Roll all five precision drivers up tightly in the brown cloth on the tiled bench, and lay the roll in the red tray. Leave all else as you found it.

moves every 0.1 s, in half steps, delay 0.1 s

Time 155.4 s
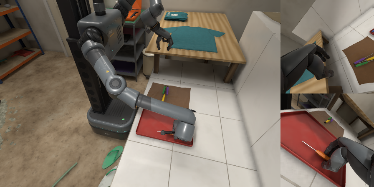C544 R545688364500600500519500598028t517525623i526569625m506569624r487540567e471612377 L536617483503600510400502506042t517482624i526424625m506424624r487460567e509525557

R497504501500500500500
hold
hold
R500504500
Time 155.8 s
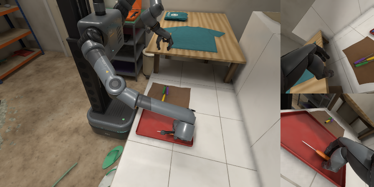C544 R545688364500600500519500598028t517525623i526569625m506569624r487540567e470612377 L536617483503600510400502506042t517482624i526424625m506424624r487460567e509525557

hold
hold
R500502500t500505500i500495500m500495500
hold
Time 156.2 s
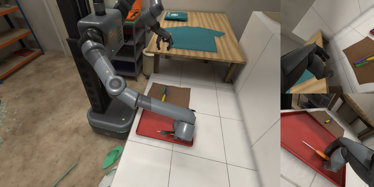C544 R545688364500600500519500598027t517525624i525568625m506568624r487540567e471612377 L536617483503600510400502506042t517482624i526424625m506424624r487460567e509525557

R500504500i500495500m500495500
Rt500505500i500495500m500495500
R499504502i500495500m500495500
Rt500505500i499495500m500495500
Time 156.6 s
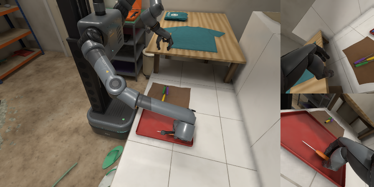C544 R545688363500600499519501598016t517529624i525562625m506561625r487540567e471612377 L536617483503600510400502506042t517482624i526424625m506424624r487460567e509525557

Rt500505500i499494500m500495500
Rt500502500i500499500m500499500
Rt501508498i500497499m500498499r500500499
Rt501514495i500495497m500496497r500500497
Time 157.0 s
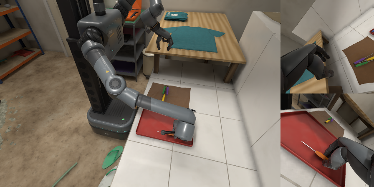C544 R545687364500600499519500598013t517530624i525559625m506559625r487540567e471612377 L536617483503600510400502506042t517482624i526424625m506424624r487460567e509525557

Rt502518494i499492497m500493497
Rm500493497r500500497
Ri499491497m500492497r500500497
Rr500500497
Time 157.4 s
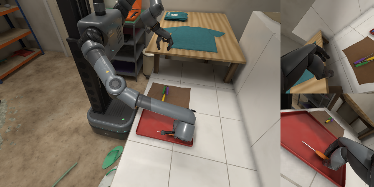C544 R545688363500600500519500598011t517532623i525559625m506559624r487540563e471612377 L536617483503600510400502506042t517482624i526424625m506424624r487460567e509525557

Rr500500497
hold
Rm500493497r500500497
hold
R499490502
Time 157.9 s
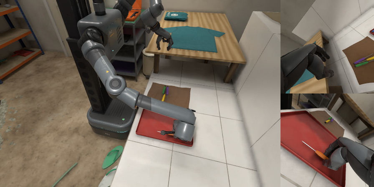C544 R545688363500600500519500598011t517532623i525559625m506558624r487540559e471612377 L536617483503600510400502506042t517482624i526424625m506424624r487460567e509525557

R498466504r500501499
R498452512501508498500
R493454530500522496500
R487468552502536492500r500501499
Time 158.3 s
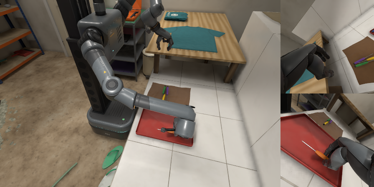C544 R545681366501600500523500597011t517532623i525559625m506558624r487541558e461610371 L537617483503600510400502506042t517482624i526424625m506424624r487460567e509525557

R483478572501546489500
R480482582502552488500
R480484587502554488500e405470476
R481486585504554488500
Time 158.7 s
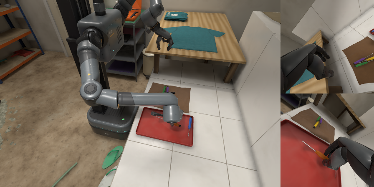C544 R541676381508600498555497584011t517532623i525559625m506558624r487542557e439607364 L537617483503600510400502506042t517482624i526424625m506424624r487460567e509525557

R483490581504550488500
R484494579504548488500
R484498579506546488500e450540515
R484502579508544488500e442600542
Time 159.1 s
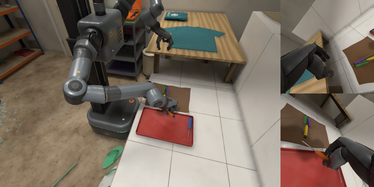C544 R537674398515599496581490558011t517532623i525559625m506558624r487542557e427607364 L537617483503600510400502506042t517482624i526424625m506424624r487460567e509525557

R482510578509548487500e438642576
R482516578507552486500e439650606
R480520582507554486500
R481522585510556485500
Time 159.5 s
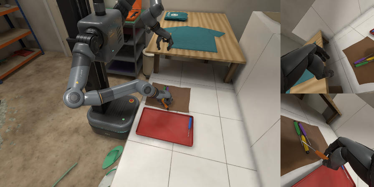C544 R533676417524597496595477521011t517532623i525559625m506558624r487542557e414636384 L536617483503599510400502506042t517482624i526424625m506424624r487460567e509525557

R480526587510556485500
R480526587509552487500
R484520575507544490500
R489516557505534491500
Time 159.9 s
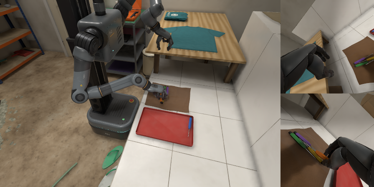C544 R530679433531595493594468486011t517532623i525559625m506558624r487542557e406652419 L536617483503599510400502506042t517482624i526424625m506424624r487460567e509525557

R494510533503518495500
R498504512501506498500
hold
hold
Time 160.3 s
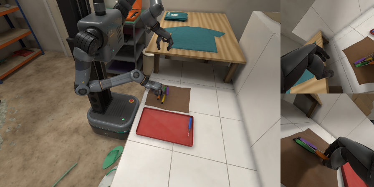C544 R529681438533594491590466474011t517532623i525559625m506558624r487542557e404653427 L536617483503599510400502506042t517482624i526424625m506424624r487460567e509525557

R500510500497496501500e503500486
R503520499495494502500
R501522498
R500518500
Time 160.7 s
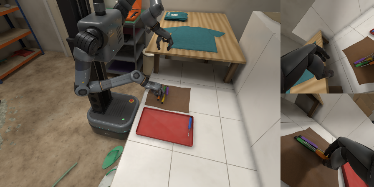C544 R529684438533594490591466477011t517532623i525559625m506558624r487542557e405653425 L536617483503600510400502506042t517482624i526424625m506424624r487460567e509525557

R500514500500498500500
R500512500
R500508500
hold
